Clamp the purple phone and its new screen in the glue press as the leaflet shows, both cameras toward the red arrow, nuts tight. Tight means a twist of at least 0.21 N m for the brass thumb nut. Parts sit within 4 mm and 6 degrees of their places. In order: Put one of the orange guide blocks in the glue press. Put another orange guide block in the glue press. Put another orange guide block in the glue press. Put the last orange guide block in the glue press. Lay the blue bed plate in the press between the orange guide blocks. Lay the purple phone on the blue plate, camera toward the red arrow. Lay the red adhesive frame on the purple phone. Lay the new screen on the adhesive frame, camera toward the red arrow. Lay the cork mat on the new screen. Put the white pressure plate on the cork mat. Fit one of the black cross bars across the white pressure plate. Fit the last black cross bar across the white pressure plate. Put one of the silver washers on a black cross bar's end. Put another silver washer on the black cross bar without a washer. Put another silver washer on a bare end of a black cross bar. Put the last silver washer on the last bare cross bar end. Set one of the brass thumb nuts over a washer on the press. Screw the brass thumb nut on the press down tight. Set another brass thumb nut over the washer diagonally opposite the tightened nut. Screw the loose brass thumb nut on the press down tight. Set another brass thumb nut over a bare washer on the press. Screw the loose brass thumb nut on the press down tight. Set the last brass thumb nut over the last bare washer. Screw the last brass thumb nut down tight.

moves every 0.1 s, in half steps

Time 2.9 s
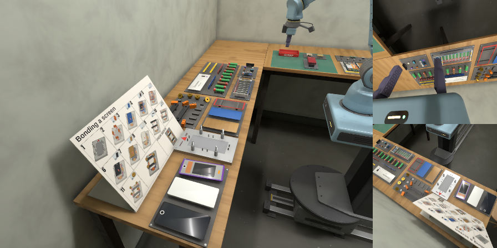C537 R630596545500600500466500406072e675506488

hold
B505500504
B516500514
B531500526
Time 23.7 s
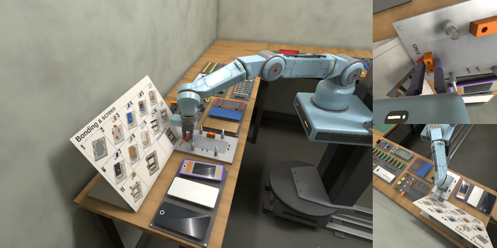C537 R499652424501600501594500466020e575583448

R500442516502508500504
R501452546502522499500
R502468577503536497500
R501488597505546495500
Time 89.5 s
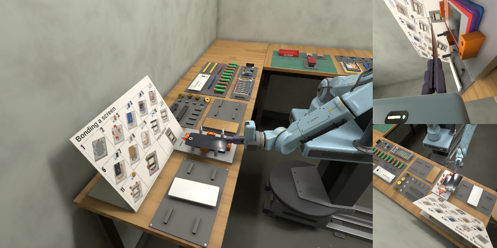C537 R534639406401506512506600498001e643578395

R517508582500500498500e485480517
R514516569499500496500e480488514
R508524541497500495500e482502506
R502528515
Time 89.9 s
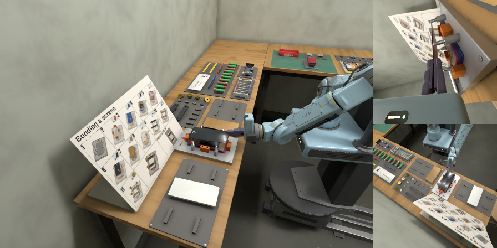C537 R536643419401509511509600497001e639575398

R500522502500500498500
hold
hold
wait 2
R499500496
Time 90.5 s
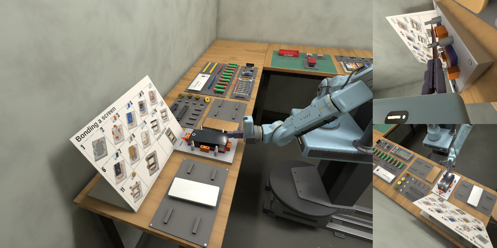C537 R536645418401510511510599497001e638577397

R500502494498500501500
R500502494
R499502496
R499506496
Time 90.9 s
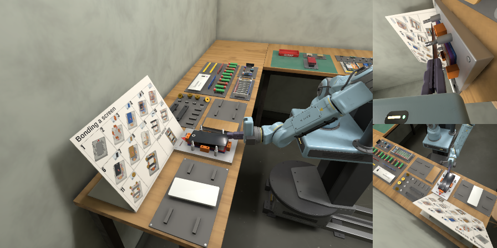C537 R536645417401510511509599496001e638578397

R500508498
R500508500
R498508501
R496508501
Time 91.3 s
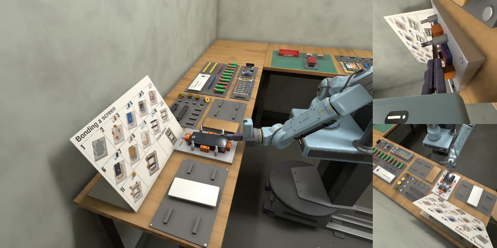C537 R536647417401510511509599496001e637579396

R496506501
R498504501
hold
hold
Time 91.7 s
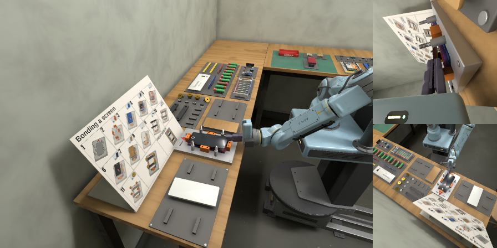C537 R535648417401510511509599496001e637580396

R502504500495500486510
R502506500490500473500
R502504500489500468500
R500504498489500468500e490444547
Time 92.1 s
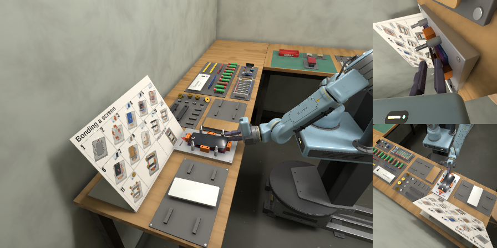C537 R535649417405529510528596489016e634571403

R500504498487500468500
R502506499487500468500
R502506500489498468500
R504506499489498470500
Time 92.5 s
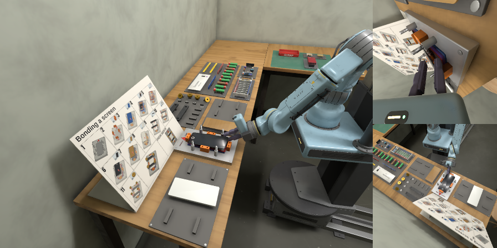C537 R535650417414551506549585481016e631560414

R511506499492500482500
R517506498e510496500
R519514497
R517522496
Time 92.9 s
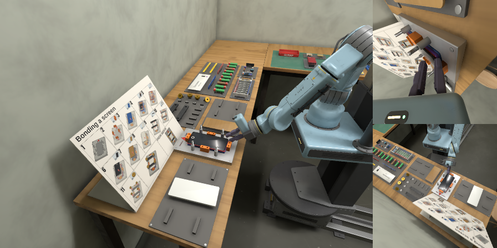C537 R538650417417555505553582479016e632558417

R511514497500500498500
R507502498
R504500499
hold
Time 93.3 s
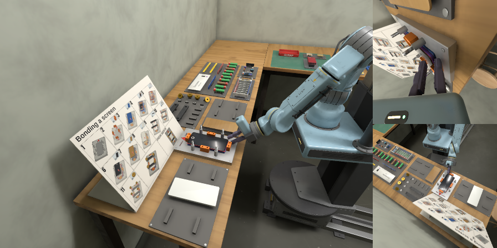C537 R540652416417556505554581479016e632558416

hold
hold
R504480499
R508462502502500500497
R502458523505504505500
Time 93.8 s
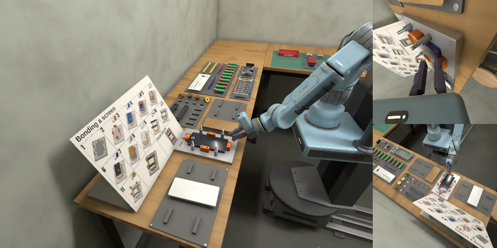C537 R541647417417555506554582480013e635556417

R494468550508510508500e517494498
R488482573512514511500e502506490
R487496587515516514500e485518486
R487508596517518516500e473528483
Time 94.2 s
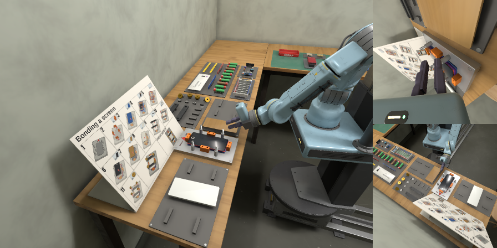C537 R538644434414546520543588483013e636556416

R488514590517518516500e466536479
R490522574513514514500e464540479
R493528552508510508500e466540479
R496522526505504505500
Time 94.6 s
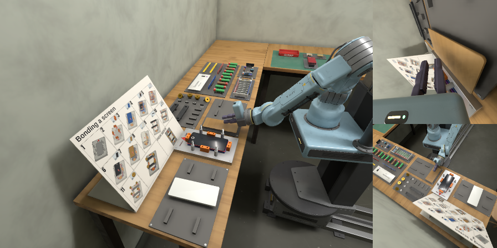C537 R536649448412537532534593487013e628564412

R498514508
hold
hold
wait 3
R500504500
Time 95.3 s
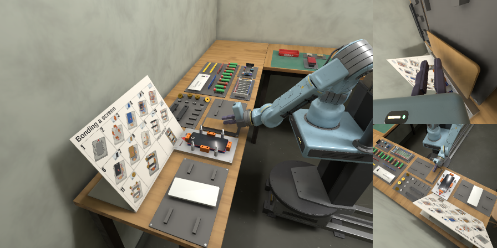C537 R536650449412536531534593488013e627566411

R496512499500502500500
R497514497
R499510498
hold
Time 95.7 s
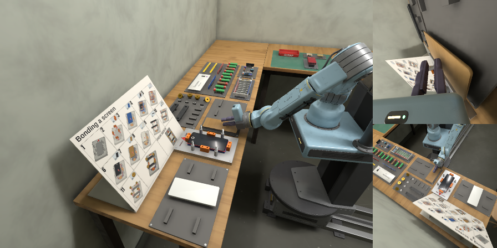C537 R536652448412536532534593487013e626568410

R500504500
R505504497
R514504495500500498500
R523502491
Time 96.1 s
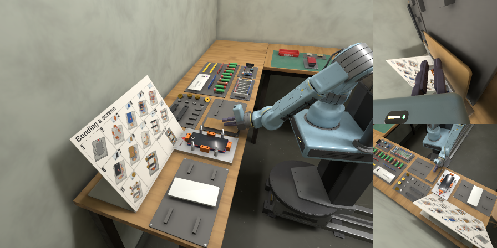C537 R538652448412536532533593487013e626568410

R527502490
R525504490
R523504491
R520502493
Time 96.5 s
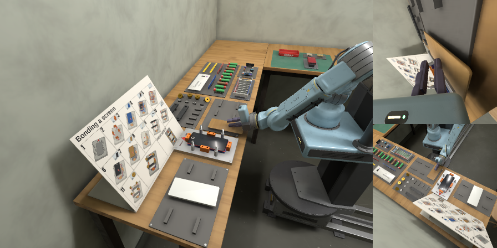C537 R543652446412536532533593487013e630567408

hold
hold
hold
R500496500
R505492495501500502500
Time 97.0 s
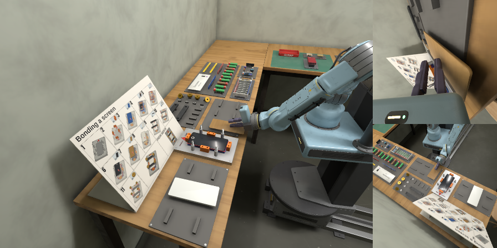C537 R544652446413536532534593487013e631566409

R527490476505502512500
R550494455508504518500
R563496446511506523500e583548432
R560496449510506525500e585558432
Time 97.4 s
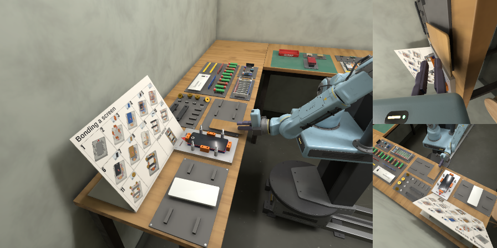C537 R553650437410523536522597492013e643572398

R546506462508504525500
R529518476507504520500
R509524488507504514500
R501520496504502509500
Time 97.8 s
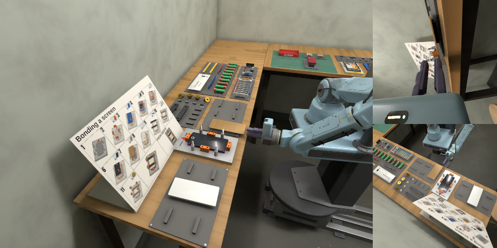C537 R560653431409507540507600497013e653585388

R500512502
hold
hold
hold
